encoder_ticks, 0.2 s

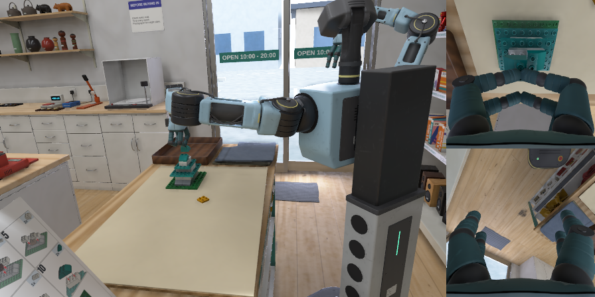R joints 2 139 27 93 -36 107 113, 360 -309 426, 0 0 -100, 0 100 0, 112, tips 19 -66 131, 19 66 131, -19 66 131, -19 -66 131. L joints 112 66 -111 86 -81 90 159, 500 412 149, 1 0 -100, -79 62 -1, 0, tips 19 6 109, 19 -7 109, -19 -5 108, -19 6 107. Torso joints 653. Base. Camera -613 776 518, 85 -42 -31, -46 -88 -6
2071,3634,2350,3103,1637,3260,3330,112,19,-66,131,19,66,131,-19,66,131,-19,-66,131,3326,2804,789,3021,1122,3071,3863,0,19,6,109,19,-7,109,-19,-5,108,-19,6,107,653,0,0,2048

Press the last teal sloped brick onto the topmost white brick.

2071,3634,2350,3103,1637,3260,3330,112,19,-66,131,19,66,131,-19,66,131,-19,-66,131,3317,2808,788,3021,1124,3059,3856,0,19,2,105,19,0,104,-19,0,104,-19,1,104,653,0,0,2048
